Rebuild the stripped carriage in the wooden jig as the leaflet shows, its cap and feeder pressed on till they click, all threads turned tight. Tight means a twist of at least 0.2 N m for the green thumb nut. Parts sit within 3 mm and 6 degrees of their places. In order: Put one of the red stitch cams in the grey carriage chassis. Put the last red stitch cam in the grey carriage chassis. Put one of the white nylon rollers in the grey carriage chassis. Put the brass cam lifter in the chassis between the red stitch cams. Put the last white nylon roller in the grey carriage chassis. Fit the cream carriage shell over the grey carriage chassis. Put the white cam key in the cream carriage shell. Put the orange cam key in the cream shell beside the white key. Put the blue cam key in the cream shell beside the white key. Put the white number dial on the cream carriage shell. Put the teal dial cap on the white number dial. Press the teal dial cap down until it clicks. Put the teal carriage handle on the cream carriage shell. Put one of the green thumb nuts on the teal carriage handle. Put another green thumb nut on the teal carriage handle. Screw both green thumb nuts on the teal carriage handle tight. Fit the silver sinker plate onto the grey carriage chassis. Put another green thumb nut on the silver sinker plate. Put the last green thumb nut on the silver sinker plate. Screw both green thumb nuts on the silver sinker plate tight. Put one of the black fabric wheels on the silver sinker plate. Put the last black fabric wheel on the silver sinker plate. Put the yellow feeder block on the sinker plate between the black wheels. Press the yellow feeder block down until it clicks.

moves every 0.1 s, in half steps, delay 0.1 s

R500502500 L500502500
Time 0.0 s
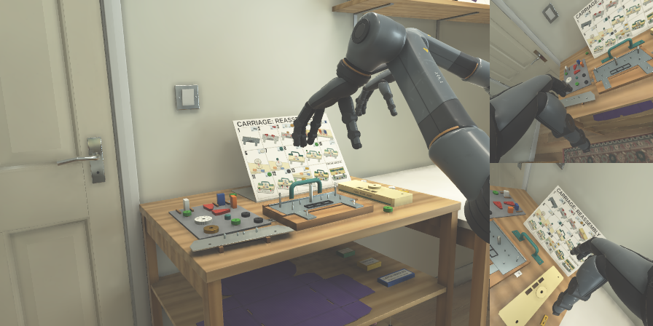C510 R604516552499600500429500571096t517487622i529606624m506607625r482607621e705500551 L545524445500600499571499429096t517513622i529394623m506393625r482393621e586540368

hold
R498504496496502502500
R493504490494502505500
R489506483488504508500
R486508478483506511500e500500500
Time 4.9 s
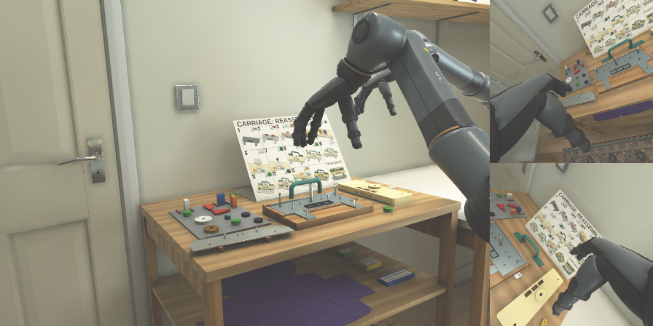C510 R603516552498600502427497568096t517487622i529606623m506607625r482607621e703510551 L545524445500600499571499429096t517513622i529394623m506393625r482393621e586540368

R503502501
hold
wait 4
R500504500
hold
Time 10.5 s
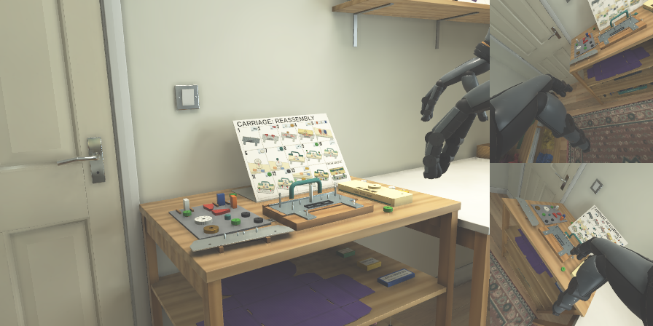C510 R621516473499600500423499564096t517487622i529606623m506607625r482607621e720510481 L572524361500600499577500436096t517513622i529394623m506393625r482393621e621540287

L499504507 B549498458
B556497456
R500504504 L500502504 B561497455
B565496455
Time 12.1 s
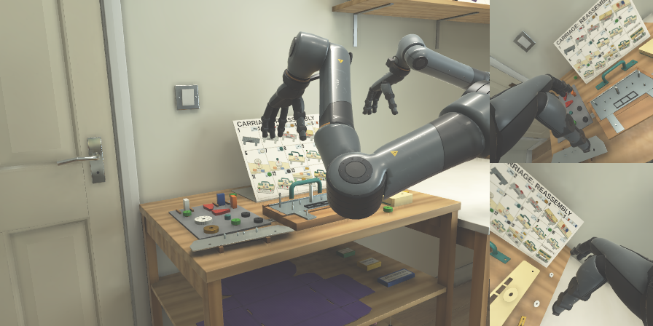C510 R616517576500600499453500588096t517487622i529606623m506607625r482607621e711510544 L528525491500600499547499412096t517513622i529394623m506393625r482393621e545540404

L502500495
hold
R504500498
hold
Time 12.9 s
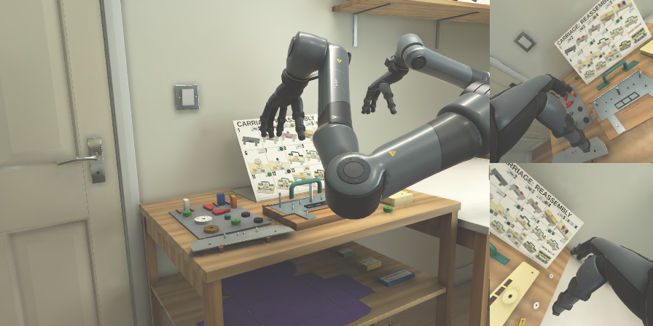C510 R616516576500600500453500588096t517487622i529606623m506607625r482607621e710510546 L527524491500600499547499412096t517513622i529394623m506393625r482393621e544540405

R500502500
B500500500
Lm500507500r500502500
Lm500533495r502520501
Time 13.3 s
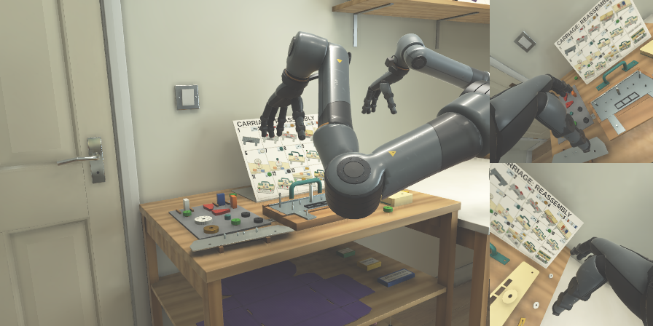C510 R616516576500600500453500588096t517487622i529606623m506607625r482607621e710510546 L528524491500600499547499412096t517513622i529394623m506393625r482393621e544540405

Lm500555474r504551488
Li500501500m500550458r505561459
Lm500526462r503541450
Lm500508480
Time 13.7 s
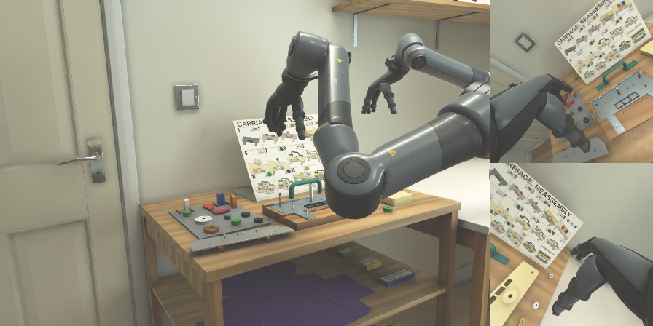C510 R616516576500600500453500588096t517487622i529606623m506607625r482607621e710510546 L528524491500600499547499412072t517513622i529395624m506453591r487455594e544540405

Lm500502493
Lm500501495r500500494
R501506497500498500500 L498506501t500497501i499508502m500500496r500499496
R501526488500490500500 L483524511t500492502i499513502e496482484
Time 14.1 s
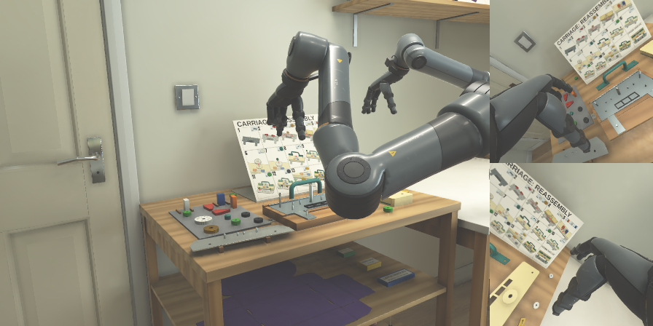C510 R616516576500600500453500588096t517487622i529606623m506607625r482607621e710510546 L528524491500600499547499412070t517513622i529395624m506456577r487460569e544540405

R500548478500482500500 L464544523500498500500t500488501i499515498e496480479
R497568468500476500500 L449562532t500489501i499511495e499494494
R496578462500470500500 L439574540t500490497i499510489e502512513
R496586457500468500500 L435580544501498502500t500489491i499511487e504522525
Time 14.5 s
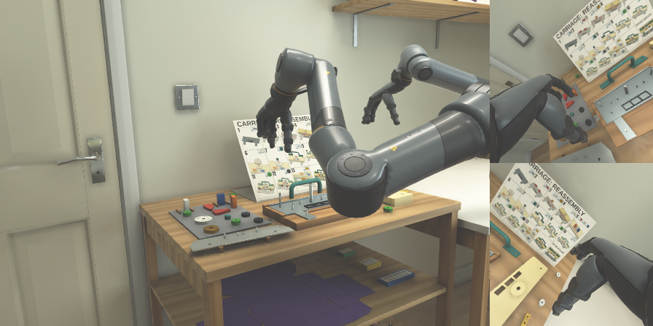C510 R616525571500600500443500582096t517487622i529606623m506607625r482607621e714515545 L521532495500600499547499412050t517501624i527413622m506456575r487459567e544538403

R496588457498466501500 L437582543501496502500t500487485i499510490e504522529
R496588457498466501500 L437582543t500489487i499509495
R498586456500468500500 L437580543501498502500t500491492i500502498
R498576461500472500500 L435580544t500496499i500501500
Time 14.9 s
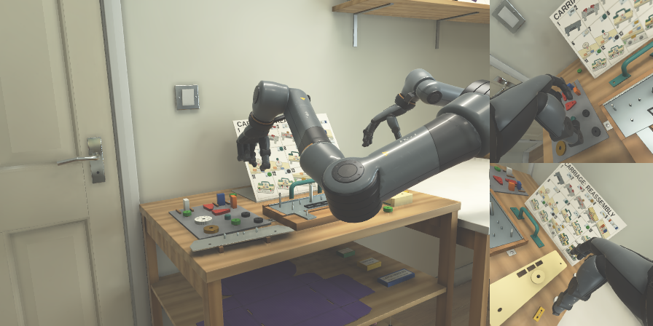C510 R615546561500600500422500563096t517487622i529606623m506607625r482607621e721524543 L505551505501600499549498413026t517484609i526427609m506456575r487459567e545542408

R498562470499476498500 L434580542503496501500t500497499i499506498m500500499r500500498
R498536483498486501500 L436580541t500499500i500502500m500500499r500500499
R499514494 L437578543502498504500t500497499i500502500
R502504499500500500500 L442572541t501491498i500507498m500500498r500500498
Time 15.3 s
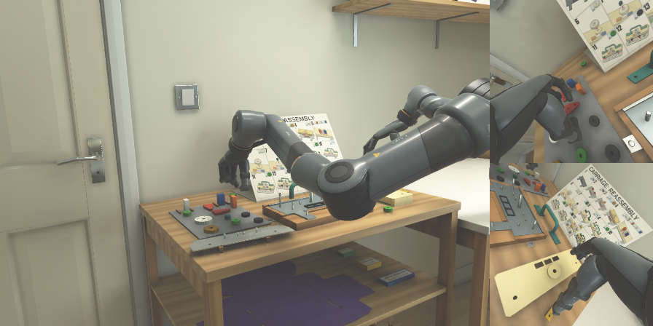C510 R614556555499600500414500551096t517487622i529606623m506607625r482607621e724530541 L491568515501600499551499414020t517480608i526430608m506456574r487459566e545545418

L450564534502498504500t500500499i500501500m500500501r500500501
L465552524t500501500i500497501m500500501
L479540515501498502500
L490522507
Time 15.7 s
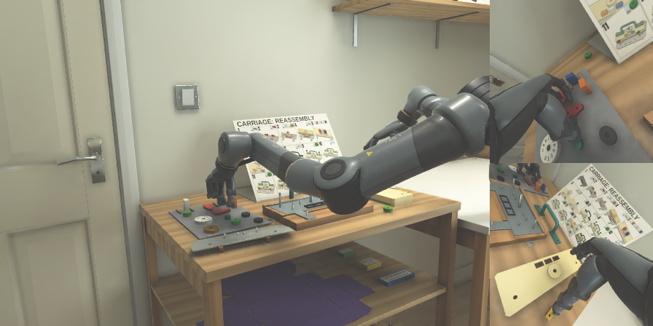C510 R614556555500600500414500551096t517487622i529606623m506607625r482607621e725530541 L482580521501600500552500414017t517478607i526431609m506456575r487460567e546545429

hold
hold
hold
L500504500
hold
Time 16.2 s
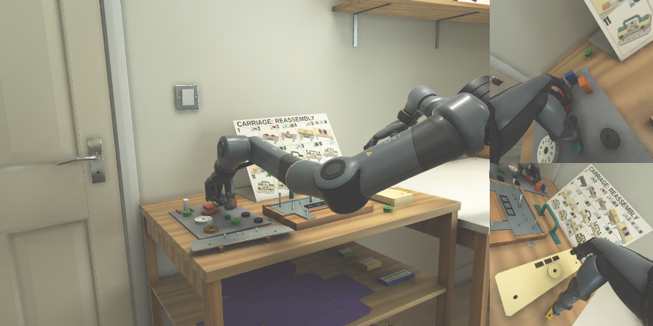C510 R614556555500600500414500551096t517487622i529606623m506607625r482607621e725530541 L481582522500600500552500415018t517478607i526429609m506456575r487459567e547546431

hold
hold
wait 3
L500486500
L500470500
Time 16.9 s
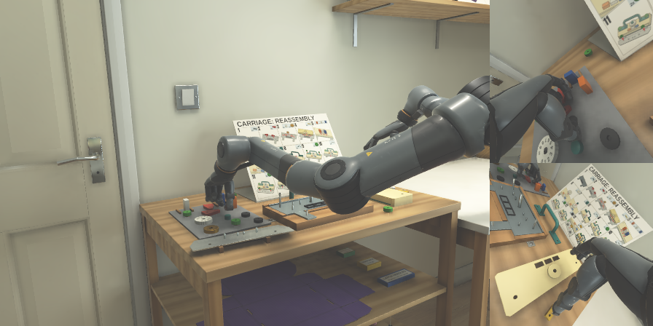C510 R614556555500600500414500551096t517487622i529606623m506607625r482607621e725530541 L481582522500600500552500415018t517478607i526429609m506456575r487459567e547546431

L500462500
L500466500
L500478500
hold
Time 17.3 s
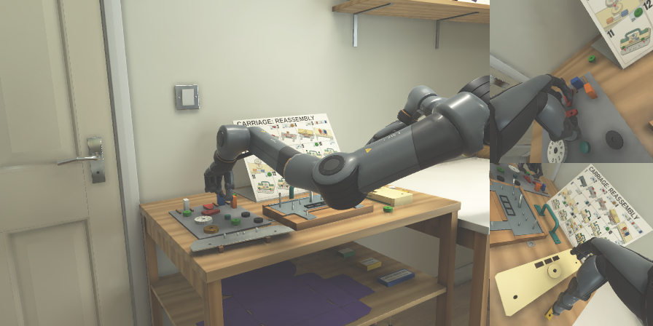C510 R614556555500600500414500551096t517487622i529606623m506607625r482607621e725530541 L481574522500600500552500415018t517478607i526429609m506456575r487459567e545544431

hold
hold
B497500500
B490500500
B479500500
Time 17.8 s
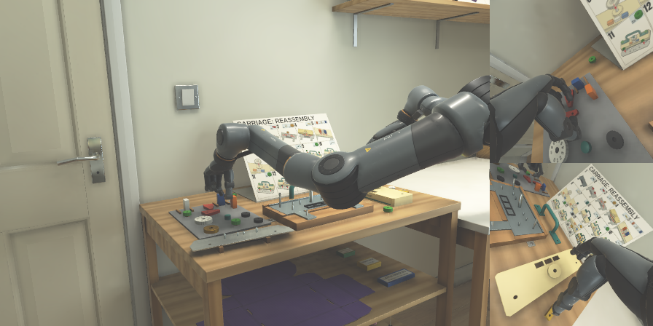C510 R614556555500600500414500551096t517487622i529606623m506607625r482607621e725530540 L481574521500600500552500415018t517478607i526429609m506456575r487459567e545543430

R502498495 B468500498
B458500497
B450501496
B443501497
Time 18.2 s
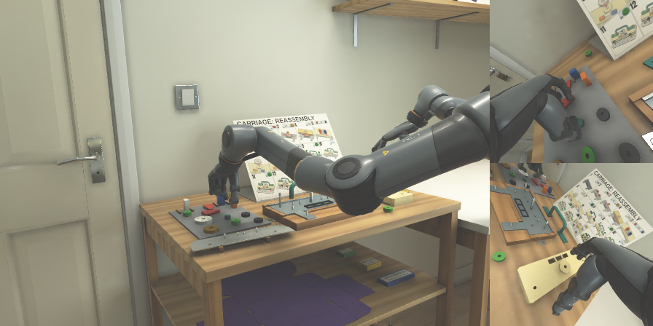C510 R619556544500600500414500551096t517487622i529606623m506607625r482607621e730530529 L486574509500600500553500415018t517478607i526429609m506456575r487459567e551543418

B437501498
B434500501
B433500501
B435500500
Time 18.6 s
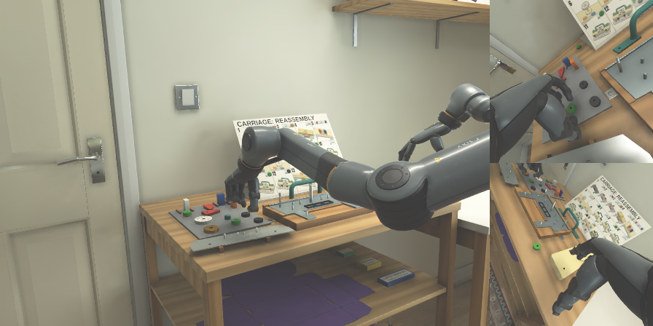C510 R633556520500600500414500551096t517487622i529606623m506607625r482607621e743530506 L500574487500600500552500415018t517478607i526429609m506456575r487459567e564543396

B437500499
B442500500
B449500500
B457500500
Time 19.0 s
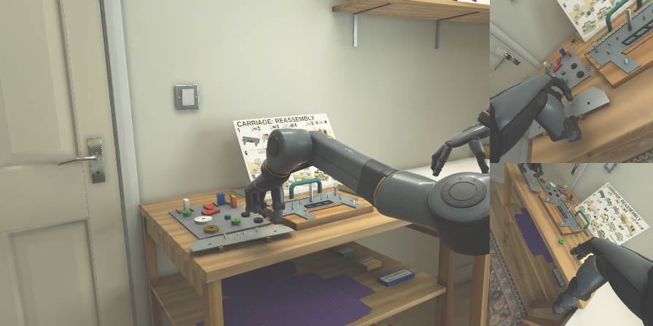C510 R646556496500600500414500551096t517487622i529606623m506607625r482607621e756530482 L512573462500600500552500415018t517478607i526429609m506456575r487459567e576543371

B466500500
B477500500
B488500500
B497500502
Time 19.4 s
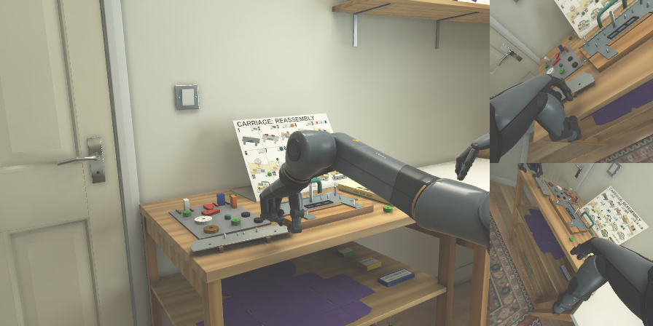C510 R653556482500600500414499551096t517487622i529606623m506607625r482607621e763530468 L520573449500600500552500415018t517478607i526429609m506456575r487459567e584543358

B501500508
B501500517
B500500526
L499500494 B500500533
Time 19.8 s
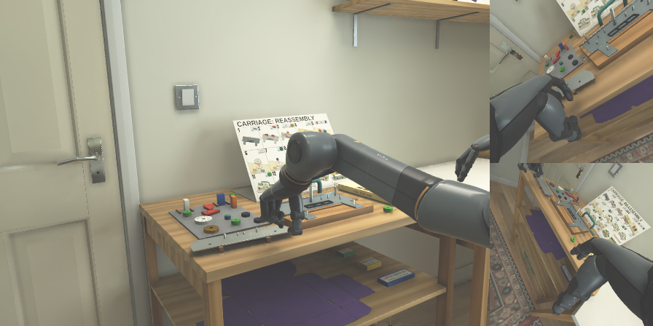C510 R651556482500600500413500550096t517487622i529606623m506607625r482607621e761530468 L518574446500600500553500415018t517478607i526429609m506456575r487459567e584543356

R498500496 L497500495 B500500538
B500500544
B500500549
R499502498 L501502497 B500500555
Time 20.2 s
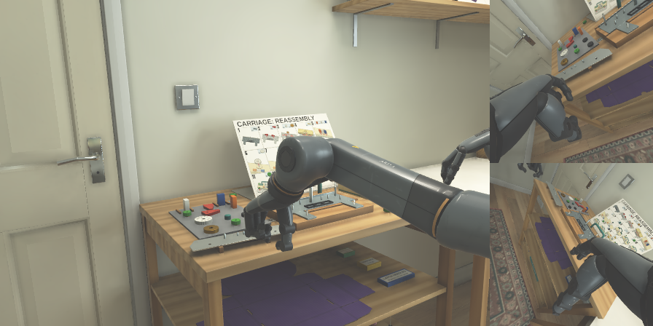C510 R637556474500600500408500540096t517487622i529606623m506607625r482607621e748530474 L509574424500600500562500422018t517478607i526429609m506456575r487459567e585543342

B500500560
B500500566
R499502498 L499502498 B500500570
R499502498500498500500 B500500574
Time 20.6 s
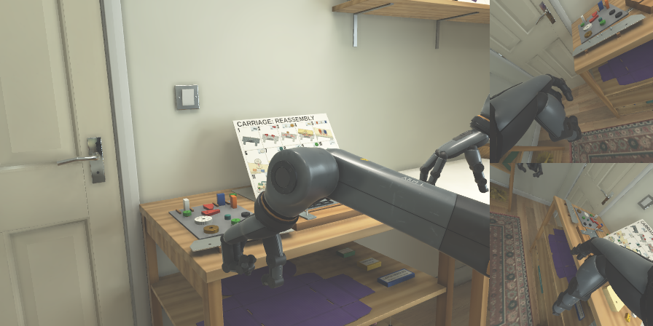C510 R617556460500600500403500523096t517487622i529606623m506607625r482607621e726530479 L500574387500600500575500434018t517478607i526429609m506456575r487459567e589543320

B500500578
B500500581
B501500583
B501500584
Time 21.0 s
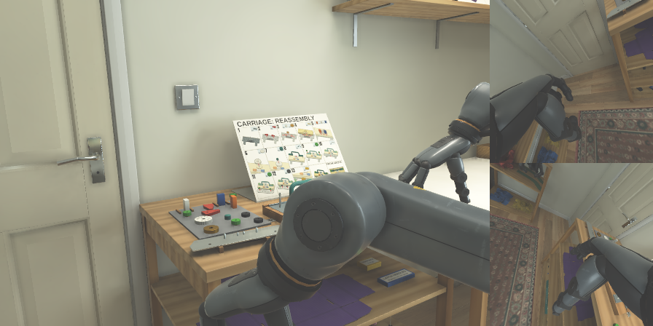C510 R595556436500600500400500499096t517487622i529606623m506607625r482607621e697530480 L498574339500600500588500453018t517478607i526429609m506456575r487459567e600543293

L500502500 B500500585
R500502500 B500500585
B500500585
B500500584
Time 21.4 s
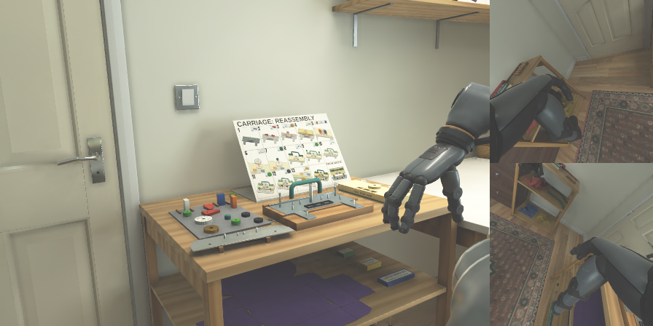C510 R578556405500600500403500474096t517487622i529606623m506607625r482607621e666530474 L509574287500600500597500477018t517478607i526429609m506456575r487459567e619543269

B500500582
B500500580
B500500577
B500500572
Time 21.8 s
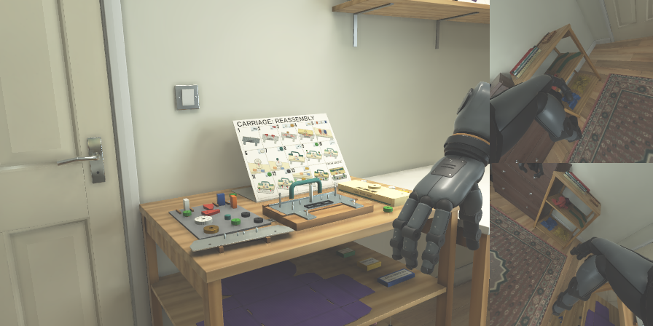C510 R570556372500600500413500451096t517487622i529606623m506607625r482607621e638530460 L532574240500600500600500501018t517478607i526429609m506456575r487459567e643543250

B500500568
R501502502 B500500563
B501500558
B501500552
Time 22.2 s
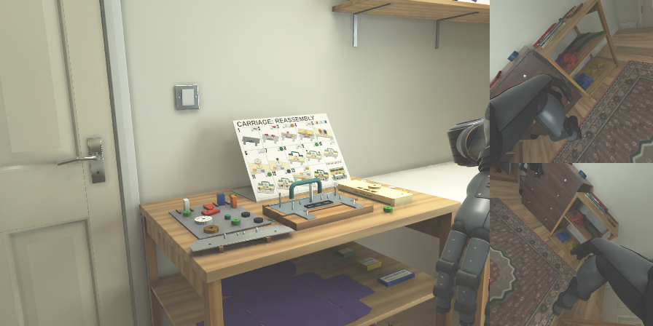C510 R569556343500600500425500434096t517487622i529606623m506607625r482607621e618530443 L559574206500600500598500522018t517478607i526429609m506456575r487459567e666543239

R499502503 L499502503 B500500546
B500500539
L499500503 B500500532
B500500525
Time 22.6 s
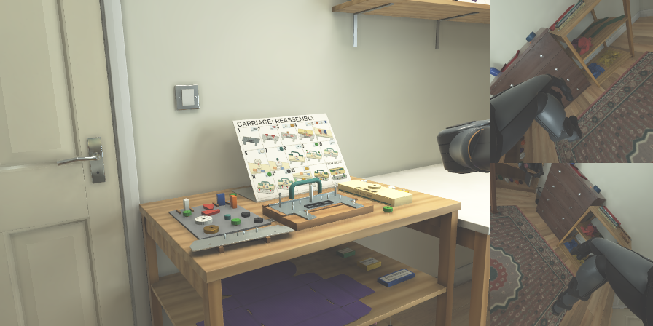C510 R572556326500600500434500425096t517487622i529606623m506607625r482607621e606530430 L579574189500600500594500535018t517478607i526429609m506456575r487459567e683543234

R499504503 L496502502 B500500518
R499504503500502500500 B500500511
R499502503
B503500497
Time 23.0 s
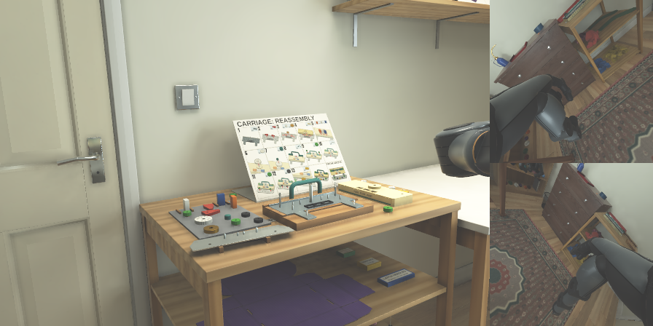C510 R574556316500600500439500421096t517487622i529606623m506607625r482607621e602530424 L591574180500600500591500541018t517478607i526429609m506456575r487459567e690543233

B508500489
B514500480
B520500472
R495504503 L493504504 B525499466
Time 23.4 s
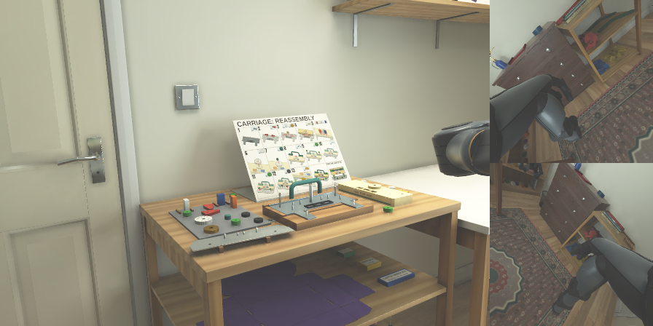C510 R571556319500600500437500423096t517487622i529606623m506607625r482607621e601530426 L584573182500600500592500539018t517478607i526429609m506456575r487459567e683543232

B530499460
B535499454
L498502501 B540498449
R498504501 B544498442
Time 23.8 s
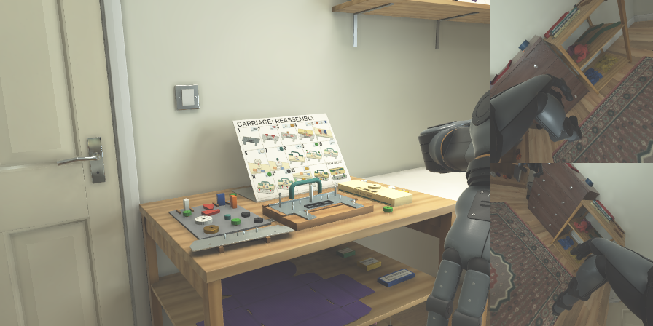C510 R555556332500600500428500430096t517487622i529606623m506607625r482607621e598530434 L552573194500600500596500528018t517478607i526429609m506456575r487459567e657543232

B548497437
L497502504 B551497433
B555496428
B557496426
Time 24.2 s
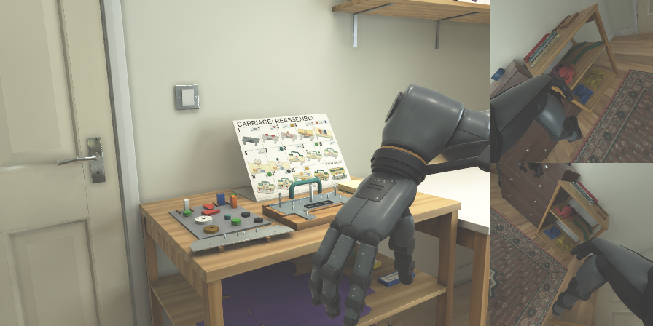C510 R533556355500600500416500445096t517487622i529606623m506607625r482607621e595530448 L505574221500600500600500509018t517478607i526429609m506456575r487459567e615543238

B559496423
B561495421
L499500503 B563495418
B564495417
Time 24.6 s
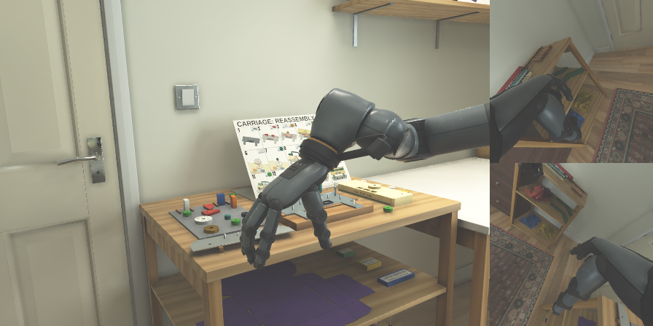C510 R513556389500600500406500466096t517487622i529606623m506607625r482607621e595530465 L454574265500600500599500486018t517478607i526429609m506456575r487459567e565543257

B564495418
B564495417
B564495417
R504502503 B562495419
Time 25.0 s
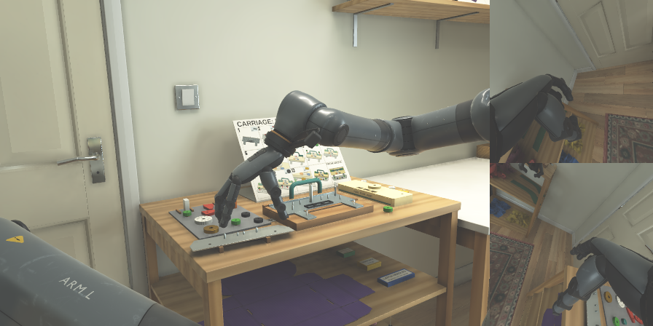C510 R501556430500600500400500491096t517487622i529606623m506607625r482607621e599530483 L412574326500600500592500461018t517478607i526429609m506456575r487459567e518543289

B560495422
B558495425
R502500499 B556496429
B553496433
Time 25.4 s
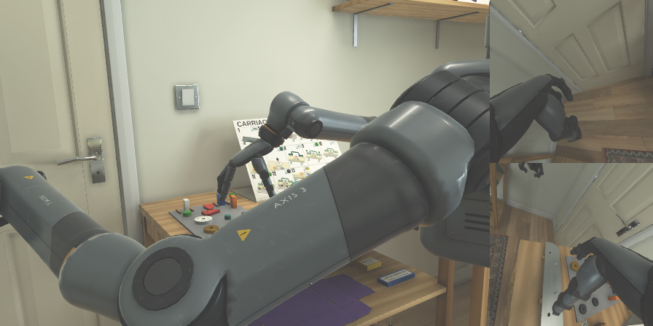C510 R500556472500600500401500516096t517487622i529606623m506607625r482607621e608530499 L388574392500600500580500440018t517478607i526429609m506456575r487459567e482543331

L501500497 B550496437
B546497440
B541497448
L503500496 B537497453
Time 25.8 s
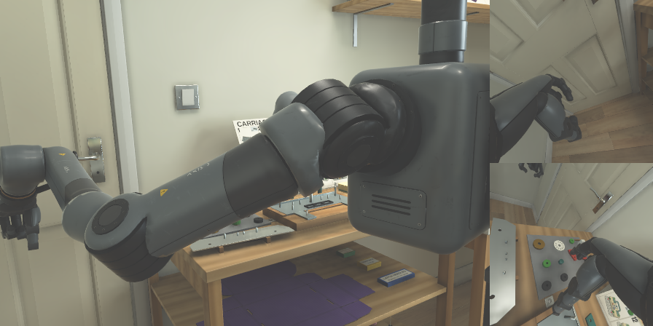C510 R506556505500600500406500535096t517487622i529606623m506607625r482607621e617530510 L381574449500600500566500425018t517478607i526429609m506456575r487459567e460543370

B532498459
L501500497 B527498467
R498502496 L500500496 B522499475
B517499481
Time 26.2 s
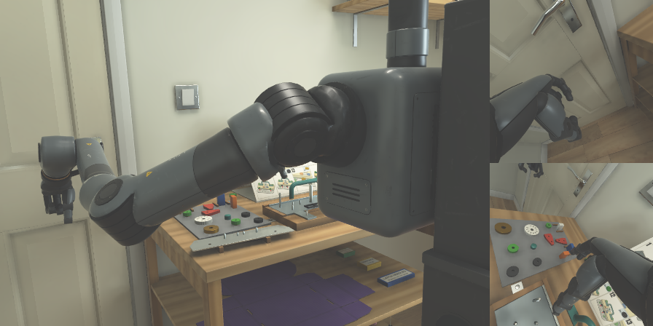C510 R514556526500600500412500547096t517487622i529606623m506607625r482607621e625530516 L382574487500600500556500417018t517478607i526429609m506456575r487459567e451543398

B511499488
L499500494 B505499493
L500500496
hold
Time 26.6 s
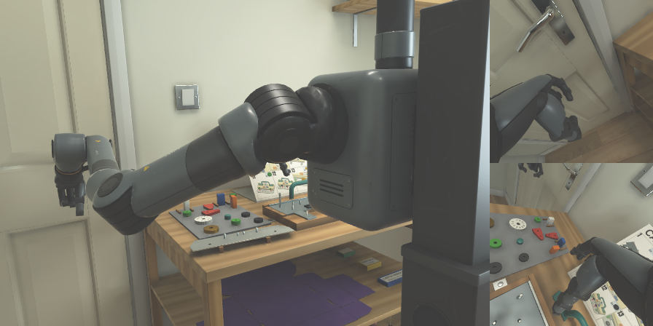C510 R516556533500600500414500551096t517487622i529606623m506607625r482607621e627530519 L383574499500600500553500415018t517478607i526429609m506456575r487459567e448543408

R499500498
hold
hold
hold
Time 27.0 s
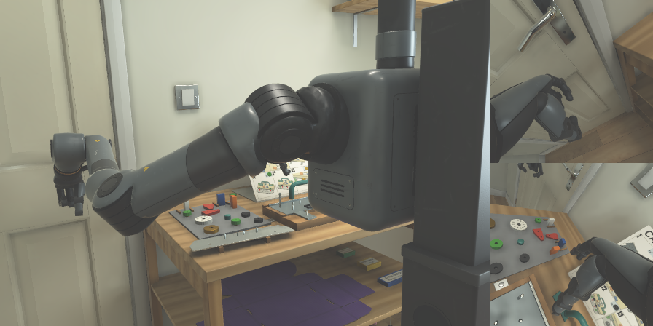C510 R516556533500600500414500551096t517487622i529606623m506607625r482607621e626530519 L383574498500600500553500415018t517478607i526429609m506456575r487459567e448543407

hold
hold
hold
B500500500
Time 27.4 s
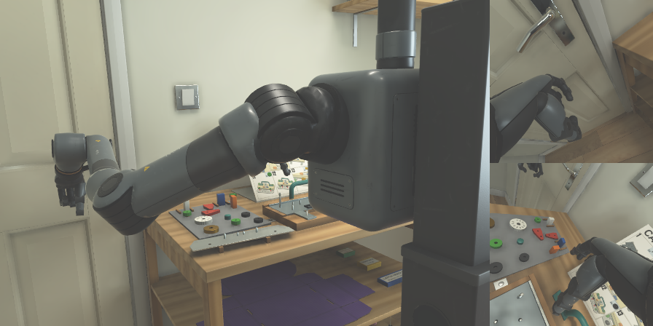C510 R516556533500600500414500551096t517487622i529606623m506607625r482607621e627530519 L384574499500600500552500415018t517478607i526429609m506456575r487459567e448543408

R500496500 L500496500
R500484500e498478501 L500484500e498478501
R500468500e500460500 L500466500e498460501
R502454499e498450501 L500454500e498452501
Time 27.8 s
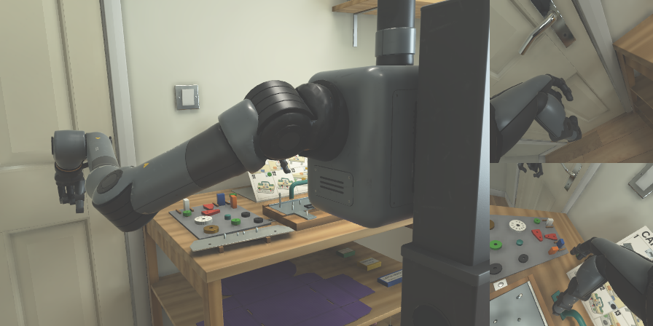C510 R516553533500600500414500551096t517487622i529606623m506607625r482607621e627528519 L383571499500600500552500415018t517478607i526429609m506456575r487459567e448542408

R502450499e499450503 L502450499e498452501
R500452500e499450503 L500452500e497452499
R500460500e498454501 L500458500e497456499
R500464500e498458501 L500464500e498458501
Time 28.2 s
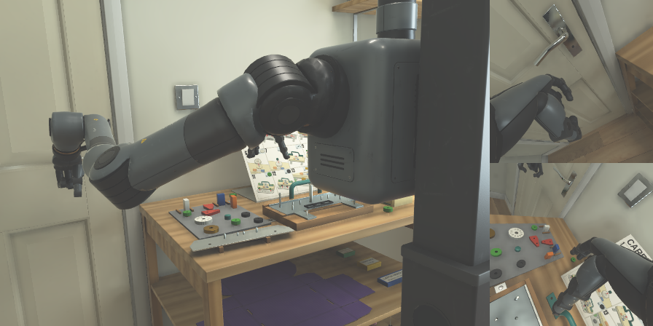C510 R517542533500600500414500551096t517487622i529606623m506607625r482607621e627518519 L384560499500600500552500415018t517478607i526429609m506456575r487459567e448532408

R500466500e500460500 L500466500e500458500
R500476500e500462500 L500476500e502462499
hold
hold
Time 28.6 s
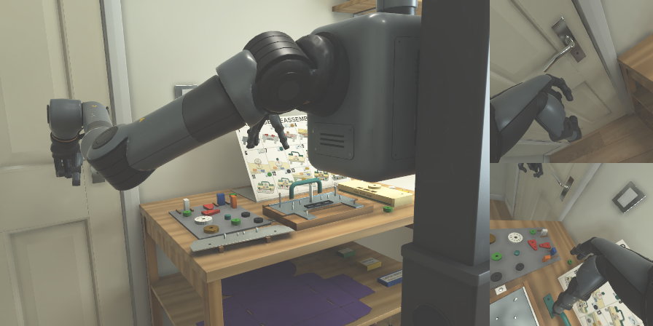C510 R516536533500600500414500551096t517487622i529606623m506607625r482607621e627510519 L384553499500600500552500415018t517478607i526429609m506456575r487459567e448524408

R500502500
hold
hold
hold
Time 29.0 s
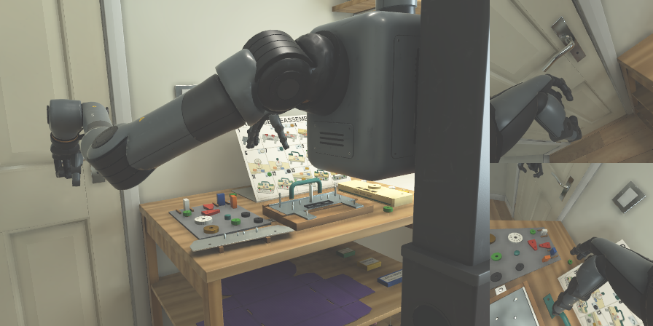C510 R516536533500600500414500551096t517487622i529606623m506607625r482607621e627510519 L383554499500600500552500415018t517478607i526429609m506456575r487459567e448523408

Rm500491500r500498500
Rm500470495r502475501
Ri500499500m500448475r505446485
Rm500450455r504442459
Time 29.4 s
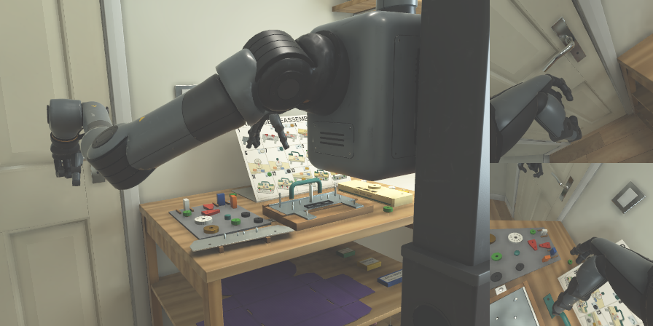C510 R516536533500600500414500551091t517487622i529606624m506584622r484589622e627510519 L383554499500600500552500415018t517478607i526429609m506456575r487459567e448523408

Rm500471459r502464447
Rr500488467
Rm500499492
Rm500500498r500500495
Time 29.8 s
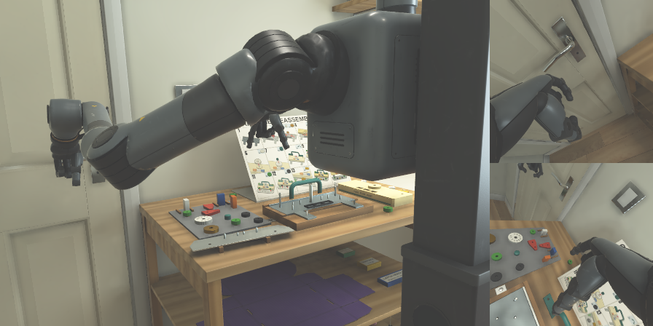C510 R517536533500600500414500551071t517487622i529605624m506544576r487540571e627510519 L384554499500600500552500415018t517478607i526429609m506456575r487459567e448523408

R495508498500502500500t500503501i499492502m500500499 L504500494
R478524493500508500500t500508502i499486502 L518500473
R457542486500516500500t500512501i499485498 L531498451500502500500
R439558482500524500500t500511501i499489495 L541498430
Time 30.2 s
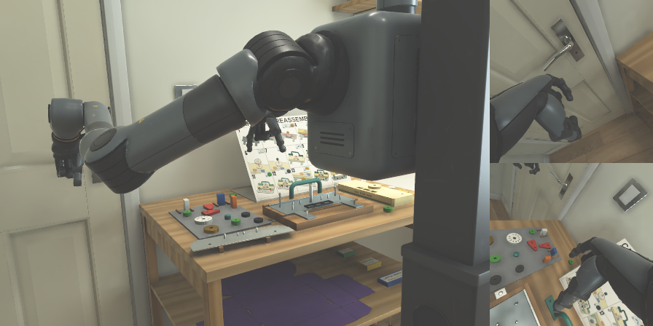C510 R515538532500600500415500553064t517490623i528597625m506544575r487540567e625511519 L385553497500600500552500415018t517478607i526429609m506456575r487459567e448524405

R428568478502528499500t500510497i500490488 L548498417501502497500
R424572478503528501500t500511491i499489487 L554498412501502497500
R424572478503528501500t500513485i499491490 L554496412499504498500
R424574478501530502500t500511487i500497496 L556496411
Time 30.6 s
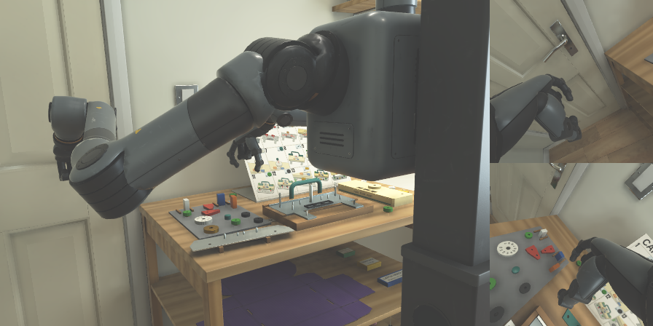C510 R498553528500600500429500570036t517509618i527577611m506544575r487540567e608519517 L397552478499600501551501414018t517478607i526429609m506456575r487459567e451528384

R424574478501530502500t500505496i500502499 L556496411499502498500
R424574478503530501500t500504500i499494498m500500499r500500499e408518464 L556496411501502497500
R425572480503528501500t500502499i500498500m500499500r500500501e409512458 L554496412e551510425
R430566482501526502500t500501497i500499500m500500501r500500501e417510455 L556496411498504496500e559512430
